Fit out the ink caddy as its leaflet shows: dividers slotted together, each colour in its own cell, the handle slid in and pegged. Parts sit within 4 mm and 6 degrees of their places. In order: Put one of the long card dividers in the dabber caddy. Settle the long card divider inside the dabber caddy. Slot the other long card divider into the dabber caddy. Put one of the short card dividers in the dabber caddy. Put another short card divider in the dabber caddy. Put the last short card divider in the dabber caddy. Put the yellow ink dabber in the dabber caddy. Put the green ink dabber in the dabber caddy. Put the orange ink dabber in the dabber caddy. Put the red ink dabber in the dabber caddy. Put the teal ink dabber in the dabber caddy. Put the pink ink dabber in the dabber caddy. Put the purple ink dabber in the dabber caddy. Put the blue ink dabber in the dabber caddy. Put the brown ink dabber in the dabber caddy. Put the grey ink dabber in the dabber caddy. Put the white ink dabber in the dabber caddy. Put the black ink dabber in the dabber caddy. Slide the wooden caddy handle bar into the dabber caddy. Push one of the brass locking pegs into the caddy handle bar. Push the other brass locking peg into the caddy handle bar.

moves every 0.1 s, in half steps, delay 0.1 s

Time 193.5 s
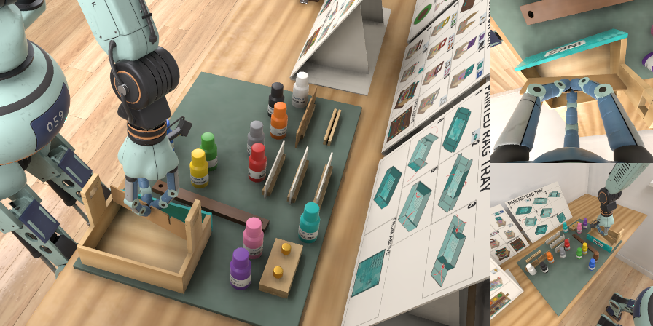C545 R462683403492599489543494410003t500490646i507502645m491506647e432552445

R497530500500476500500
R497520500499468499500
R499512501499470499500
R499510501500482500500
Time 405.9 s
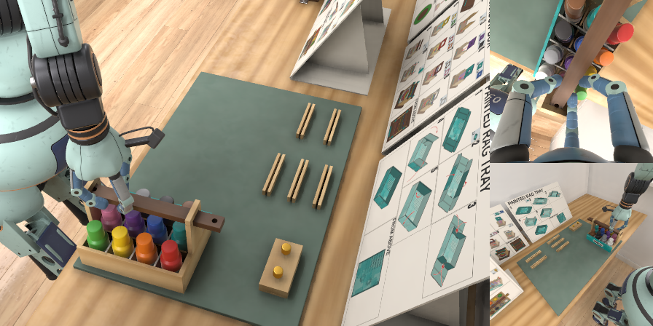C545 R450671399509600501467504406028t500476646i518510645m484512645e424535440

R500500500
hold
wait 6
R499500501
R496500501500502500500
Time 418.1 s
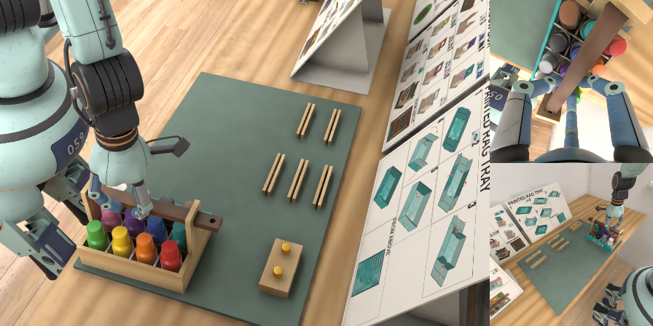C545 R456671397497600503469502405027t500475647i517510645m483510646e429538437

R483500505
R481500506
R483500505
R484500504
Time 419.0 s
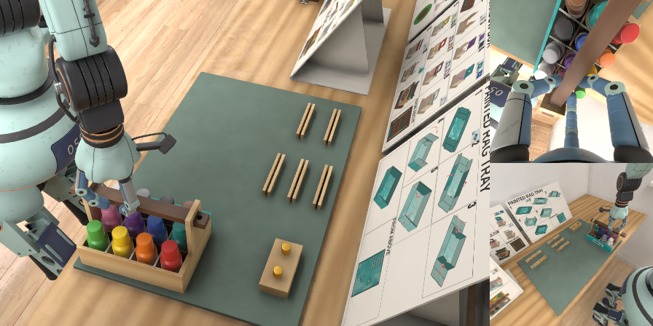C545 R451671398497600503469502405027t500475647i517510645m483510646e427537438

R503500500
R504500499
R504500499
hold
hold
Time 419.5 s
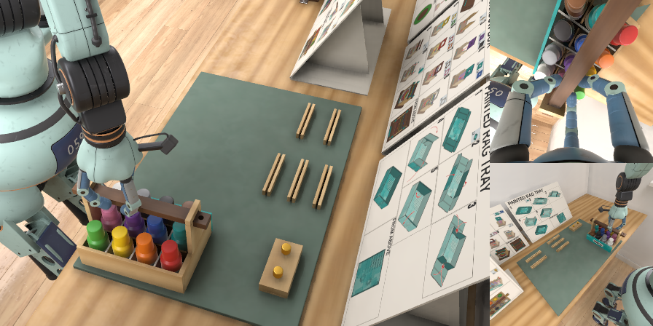C545 R451671398497600503469502405028t500474647i517511645m483511646e428537438

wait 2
Rt500505499i500497500m500497500
Rt500501500i499500500m501500500
Rt500498500i502501500m498501500
Rt500496500i504502500m496502500
Rt500495499i507503500m492504500
Rt500495500i507503501m491504501
Rt500499500m494503501
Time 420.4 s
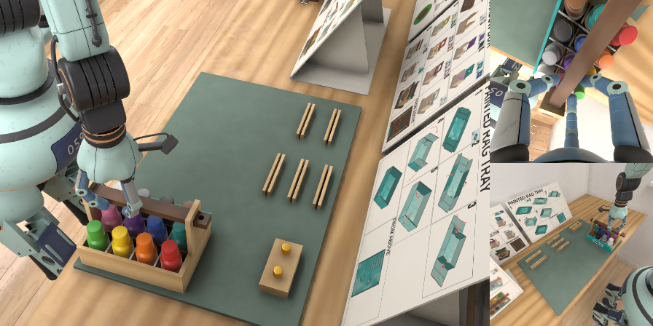C545 R451671398497600503469502405040t500469647i522513645m477514646e427537438

Rt500501500
R500492500i502501501m499500500
R500476500
R511456498t500505500i497498501m504497500
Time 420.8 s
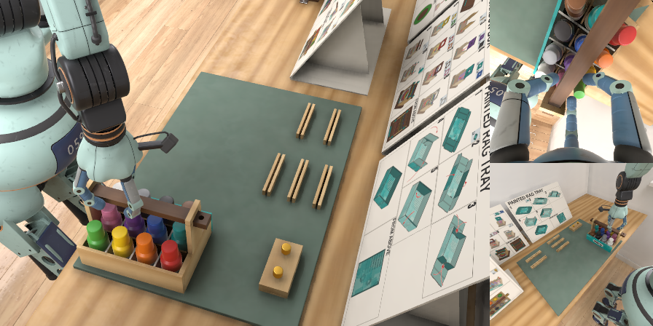C545 R451669398497600503469502405044t500470647i525515647m474515647e426536440

R530436491499498499500t500505500i496497500
R559440484t500505500i495497500
R584466476500498500500t500501500i498499500m501499500
R599490471t500504499i494497498m505497498
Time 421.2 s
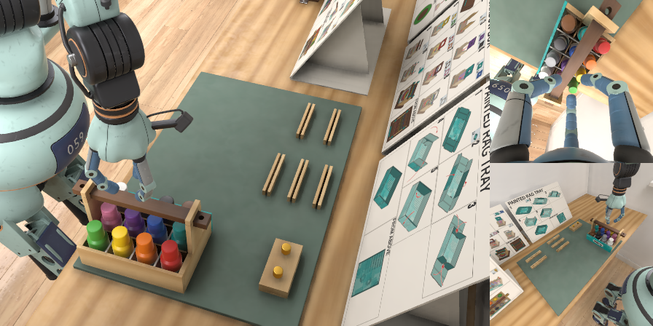C545 R463658395498600502470501405034t500475647i521512647m478513647e426535443

R604498468501498499500t500503500i498499500m503499500
R601500471500498497500t500503499i496497498m504498498
R603500472t500499500i501500500m499501500
R604500471497498497500t500500501i501500500m500500501
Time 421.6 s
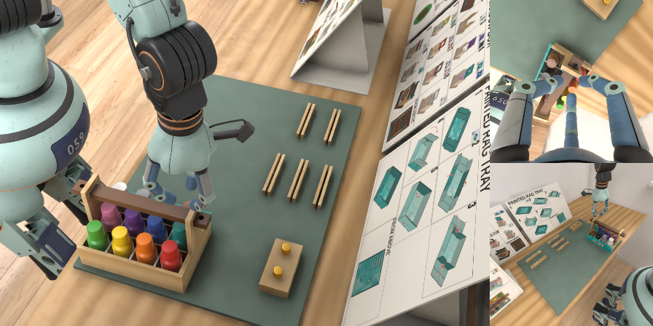C545 R483657389498600502471501404027t500478646i518510646m481511646e435540437

R603502470t500500501
R601506471i501501501m500500501
R599516471500498497500
R584538476
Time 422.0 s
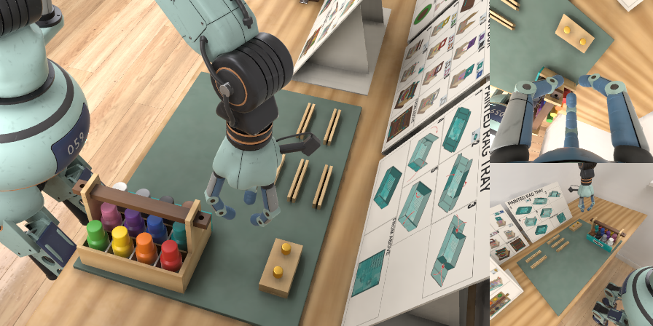C545 R508659381498600501473501404029t500478647i519511646m481511647e450554429

R560570482497498497500
R534592490
R513602496497498497500
R501588499
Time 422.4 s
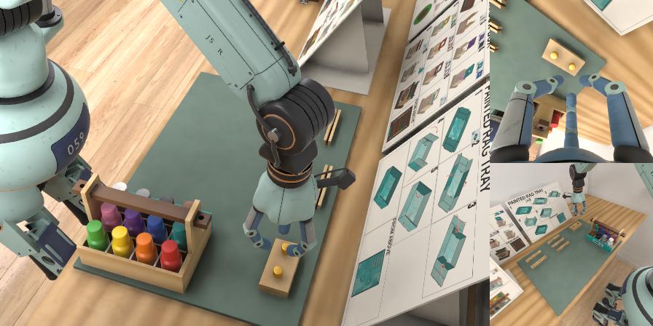C545 R517677379499600500474500403029t500478647i520511647m481511647e460567423

R499564499
R499534501
R499514501
hold
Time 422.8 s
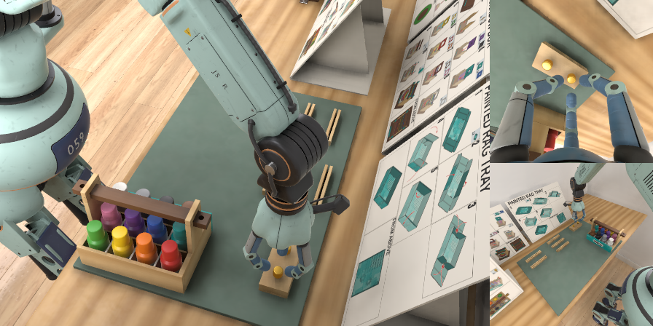C545 R517686379500600500474500403029t500478647i520511647m481511647e462572422

hold
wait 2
R501514499
R501526499t500501500i499500500m501499500
R501526499t500505498i495497498m505497498
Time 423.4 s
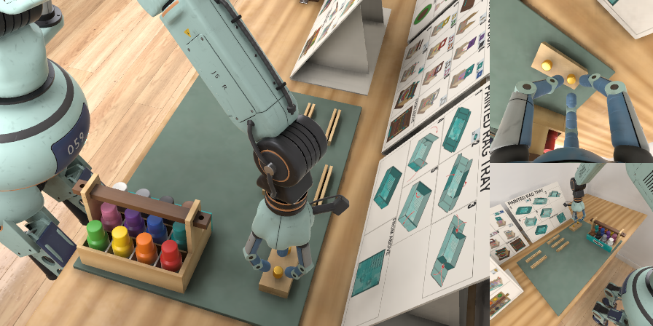C545 R517688378500600500474500403029t500478647i520511647m481511647e463573421

R500520500t500505500i496498500m504497500
R500512500t500505500i496498500m504498500
R500506500t500503501i497498501m503498501
Rt500505500i496498500m504498500
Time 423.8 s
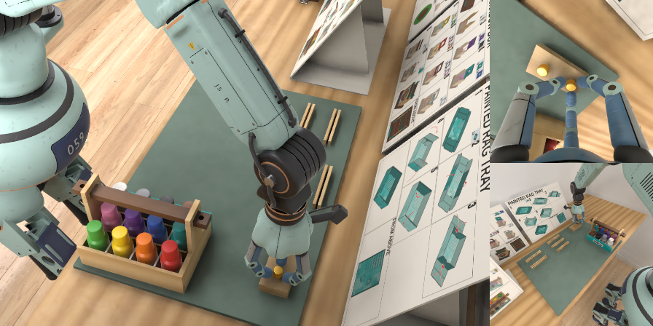C545 R517691378500600500474500403019t500483647i516509646m485509647e464575421

R500502500i496497500m504497500
Rt500502499i498499499m503498499
Rt500504498i494496497m506496497
Rt500506497i492495495m509495495
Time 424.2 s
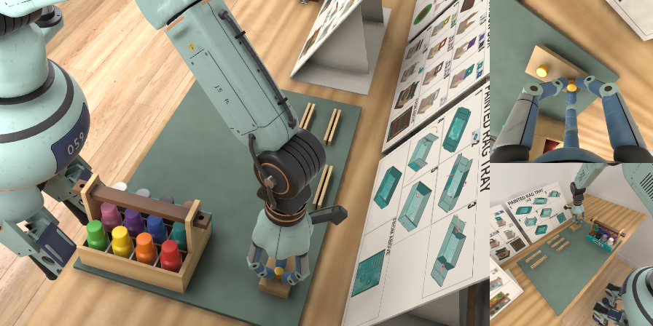C545 R517692378500600500474500403014t500486647i513508647m487507647e464575421

Rt500506497m508496495
R500498500i493496496
R500486500
R500472500
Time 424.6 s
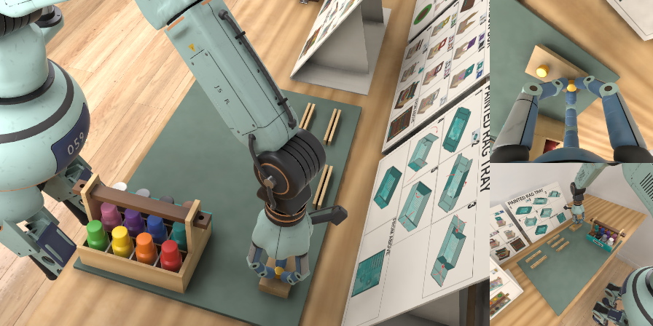C545 R517691378500600500474500403012t500486646i513507646m488507646e464575421

R499456499m507496497
R497440500
R491422503
R484410507500502500500
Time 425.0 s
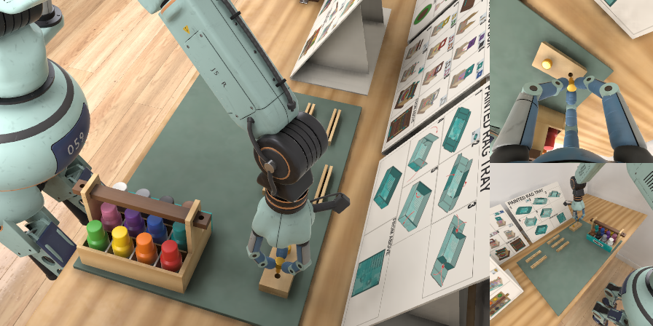C545 R517680378500600500474500403012t500486646i512507646m488507646e460567424

R467412512500504500500
R447424517
R428446523501504501500
R416464527
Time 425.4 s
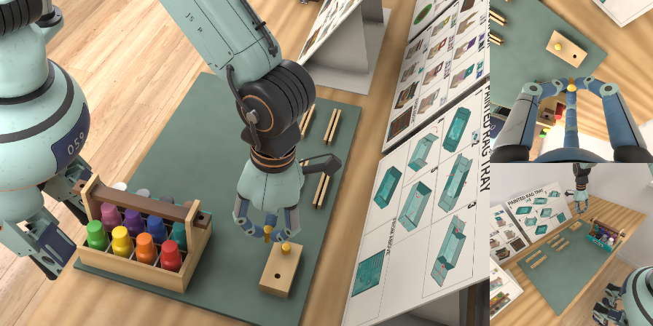C545 R508663381501600499472499404012t500486646i512507646m488507646e449553430

R411482528
R417494528501502501500
R436500522
R458500514
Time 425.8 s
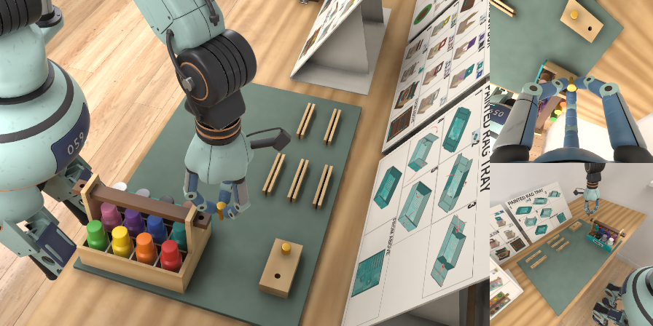C545 R490659388501600500470500405012t500486646i512507646m488507646e439543435

R481500506
hold
hold
hold
